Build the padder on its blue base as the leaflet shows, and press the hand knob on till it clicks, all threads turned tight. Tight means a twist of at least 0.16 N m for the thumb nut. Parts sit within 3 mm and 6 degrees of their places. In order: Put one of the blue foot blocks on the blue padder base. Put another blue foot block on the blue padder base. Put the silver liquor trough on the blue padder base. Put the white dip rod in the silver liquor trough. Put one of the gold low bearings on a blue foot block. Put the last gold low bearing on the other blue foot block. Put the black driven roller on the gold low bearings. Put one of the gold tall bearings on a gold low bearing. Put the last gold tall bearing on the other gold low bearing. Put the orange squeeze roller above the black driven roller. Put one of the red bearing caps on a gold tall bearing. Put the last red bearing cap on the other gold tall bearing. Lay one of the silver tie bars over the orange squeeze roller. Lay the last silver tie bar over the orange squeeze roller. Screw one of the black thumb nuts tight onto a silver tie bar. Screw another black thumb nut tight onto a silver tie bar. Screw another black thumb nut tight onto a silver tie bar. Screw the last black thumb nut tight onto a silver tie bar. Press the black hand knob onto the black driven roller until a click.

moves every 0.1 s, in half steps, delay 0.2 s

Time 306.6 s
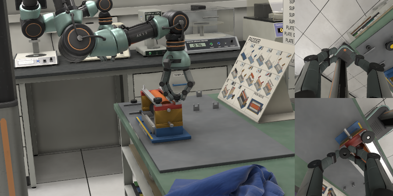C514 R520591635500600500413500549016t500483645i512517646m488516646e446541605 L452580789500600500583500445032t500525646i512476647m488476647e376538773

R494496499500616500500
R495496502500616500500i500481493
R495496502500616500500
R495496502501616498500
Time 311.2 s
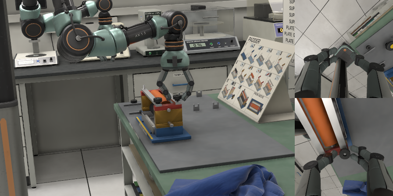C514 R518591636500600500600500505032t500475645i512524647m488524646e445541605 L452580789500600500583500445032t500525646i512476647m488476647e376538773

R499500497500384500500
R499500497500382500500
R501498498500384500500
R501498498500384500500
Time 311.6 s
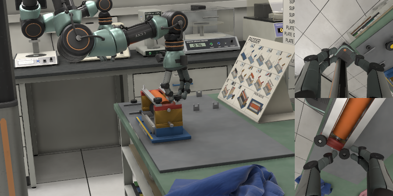C514 R519591635500600500562500579032t500475645i512524647m488524646e446541604 L452580789500600500583500445032t500525646i512476647m488476647e376538773

R501498498500384500500
R500498500500384500500
R500498500501382498500
R499498502501382498500
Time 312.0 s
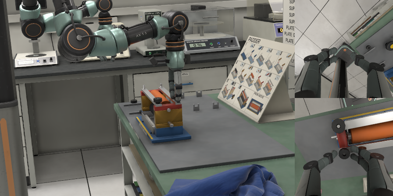C514 R519591635500600500473500596032t500475645i512524647m488524646e446541604 L452580789500600500583500445032t500525646i512476647m488476647e376538773

R499498502500386500500
R499498502498382499500
R498500499498384499500
R497500501500394500500
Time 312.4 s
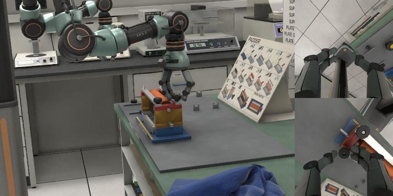C514 R519591636500600500414500551032t500475645i512524647m488524646e446541605 L452580789500600500583500445032t500525646i512476647m488476647e376538773

R497498501500436500500
R498498499500476500500
R498498499
hold
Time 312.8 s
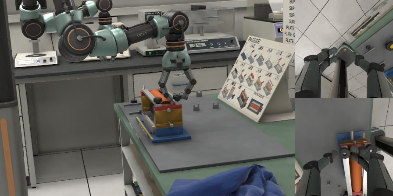C514 R520591636500600500401500485032t500475645i512524647m488524646e446541605 L452580789500600500583500445032t500525646i512476647m488476647e376538773

Rt500505500i500495500m500495500
hold
Rt500505500i500495500
Rt500505500i500495500m500495500
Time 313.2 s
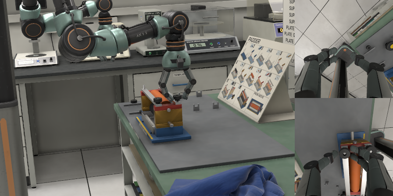C514 R520591636500600500401500483028t500477645i512522647m488522646e446541605 L452580789500600500583500445032t500525646i512476647m488476647e376538773

Rt500505500i500495500m500495500
Rt500499500i500499500
Rt500506497i500495498m500496498
Rt500516493i500488495m500489495
Rt500525488i500482492m500483492
Rt500525488i500481492m500482493
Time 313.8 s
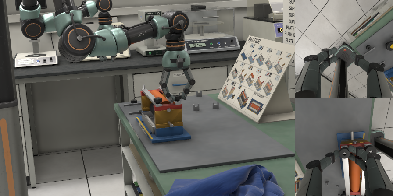C514 R519591636500600500401500483020t500481645i512518647m488518647e446541605 L452580789500600500583500445032t500525646i512476647m488476647e376538773

R499498497500510500500
R499496497500552500500
R497496496501592498500
R497498496501612498500t500523489m500482493
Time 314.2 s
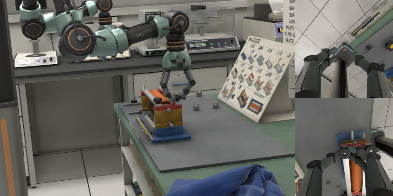C514 R520591636500600500401500490017t500483644i512517646m488517646e446541605 L452580789500600500583500445032t500525646i512476647m488476647e376538773

R497496498500616500500
R497496498500618500500
R497498498500616500500
R497496498500618500500
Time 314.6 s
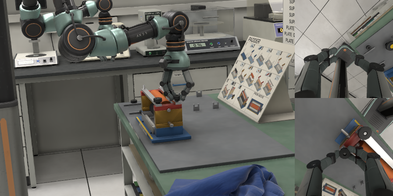C514 R520591635500600500431500572017t500483644i512517646m488517646e446541605 L452580789500600500583500445032t500525646i512476647m488476647e376538773

R496496500500618500500
R496496500500618500500
R495496502500616500500
R495496502500616500500
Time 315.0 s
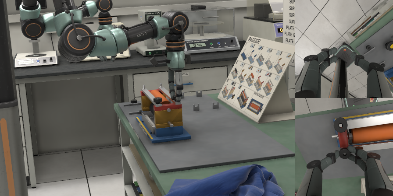C514 R519591635500600500499500600017t500483645i512517646m488517646e446541604 L452580789500600500583500445032t500525646i512476647m488476647e376538773

R495496502501618498500
R496496503501616498500
R496496503500614500500
R498496503500618500500
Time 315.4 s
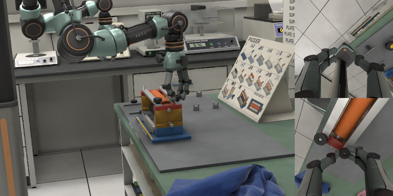C514 R519591635500600500574499567017t500483644i512517646m488517646e445541604 L452580789500600500583500445032t500525646i512476647m488476647e376538773

R498496503500618500500
R498496503500618500500
R498496503500614500500
R501496503501618498500
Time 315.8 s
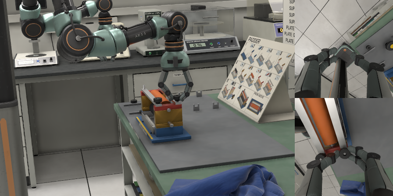C514 R519591635500600500598500479017t500483644i512517646m488517646e445541605 L452580789500600500583500445032t500525646i512476647m488476647e376538773

R501496503501616498500
R501496503500616500500
R502496501500616500500
R502496501500618500500
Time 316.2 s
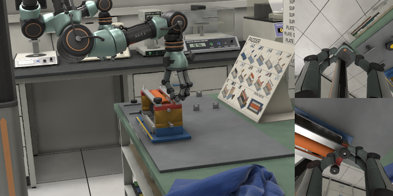C514 R519591636500600500558500419017t500483644i512517646m488517646e445541605 L452580789500600500583500445032t500525646i512476647m488476647e376538773

R502496501501618498500
R501496498501616498500
R501496498501618498500
R501496498500614500500
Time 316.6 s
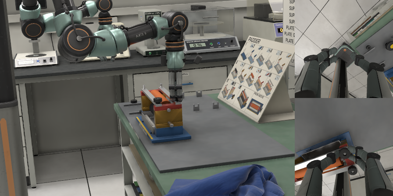C514 R519591636500600500477500403016t500483644i512517646m488517646e446541606 L452580789500600500583500445032t500525646i512476647m488476647e376538773

R501496498500576500500
R498496499500532500500
hold
R498496499
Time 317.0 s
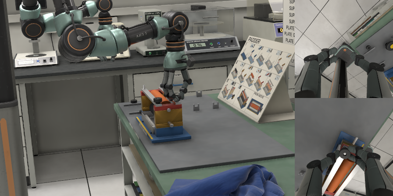C514 R519591636500600500422500437016t500483644i512517646m488517646e446541605 L452580789500600500583500445032t500525646i512476647m488476647e376538773

R498496499500500500500
hold
Rt500514494i500489496m500489496
R498496499501502498500t500502499i500498499m500498499
R498496499501504498500t500499500i500501500m500501500
Rt500498500i500502500m500502500
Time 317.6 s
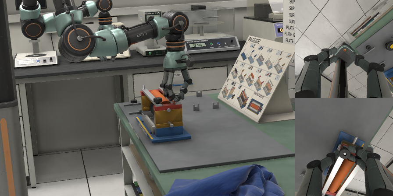C514 R519591636500600500421500438017t500483645i512517646m488517646e446541606 L452580789500600500583500445032t500525646i512476647m488476647e376538773

R498498499500484500500t500497500i500503500m500503500
R497498501500438500500t500497500i500504500m500503500
R497500501500400500500t500497500m500503500
R496500500500388500500
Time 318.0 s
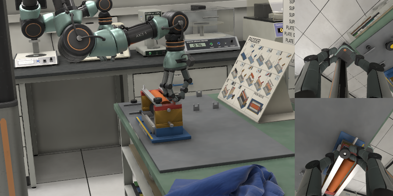C514 R520591636501600500427501431024t500480645i512520646m488521646e446541605 L452580789500600500583500445032t500525646i512476647m488476647e376538773

R496498500500386500500t500498500
R496498500500384500500t500498500i500501500m500501500
R497498498498382499500
R497498498498384499500i500501500
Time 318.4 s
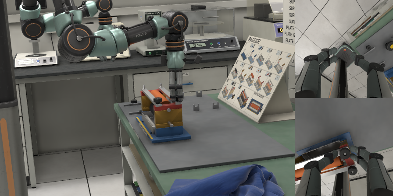C514 R519591636500600500500500400029t500477645i512523646m488523646e446541605 L452580789500600500583500445032t500525646i512476647m488476647e376538773

R495498497500384500500
R497500498500384500500
R497500498500382500500
R497498498500384500500
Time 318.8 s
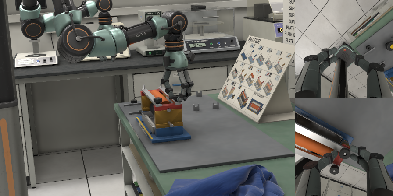C514 R519591636500600500575500434031t500476645i512524646m488524646e445541605 L452580789500600500583500445032t500525646i512476647m488476647e376538773

R497498496500384500500
R499498497500384500500
R499498497500382500500
R499498497500382500500
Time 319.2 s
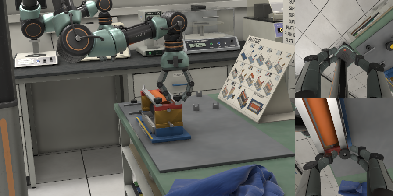C514 R518591636500600500599500512031t500476645i512524646m488524646e445541605 L452580789500600500583500445032t500525646i512476647m488476647e376538773

R500498496500382500500
R501498498500384500500
R501498498500384500500
R500498500500384500500
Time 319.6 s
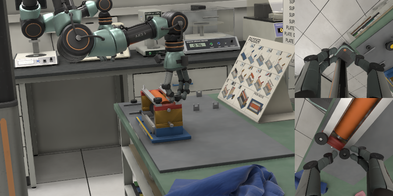C514 R519591635500600500546500589031t500476645i512524646m488524646e446541604 L452580789500600500583500445032t500525646i512476647m488476647e376538773

R501498498498384499500
R500498500500382500500
R498498499500382500500
R500498500500382500500
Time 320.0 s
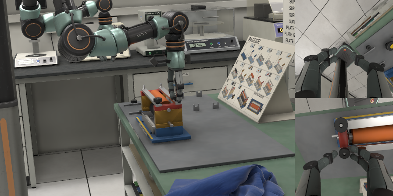C514 R519591635500600500475500597031t500476645i512524646m488524646e446541604 L452580789500600500583500445032t500525646i512476647m488476647e376538773

R500498500500384500500
R499498502500382500500
R497500501501384498500
R497498501501394498500
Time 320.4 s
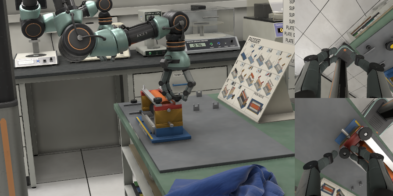C514 R520591635500600500406500534031t500476645i512524646m488524646e447541605 L452580789500600500583500445032t500525646i512476647m488476647e376538773

R498498499500432500500
R498498499500474500500
hold
hold
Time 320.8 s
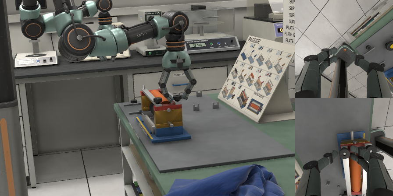C514 R520591636500600500401500484031t500476645i512524646m488524646e446541605 L452580789500600500583500445032t500525646i512476647m488476647e376538773

Rt500503500i500496500m500496500
Rt500504500m500495500
R497498501i500496500
Rt500504500i500495500m500495500
Rt500504500m500495500
